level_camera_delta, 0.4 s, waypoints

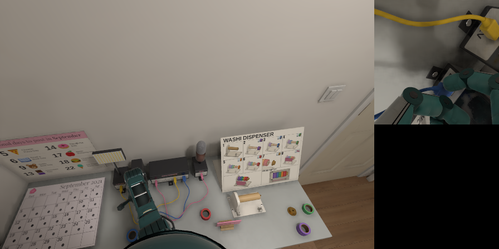R -236 881 374, -19 85 49, -17 -52 84, 25, tips 0 28 107, 16 9 137, -14 8 135. Base. Camera 913, 0 73 68, 100 0 0

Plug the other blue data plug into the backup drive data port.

R498499504500500500504t500501500i502501501m497501501 B500500500
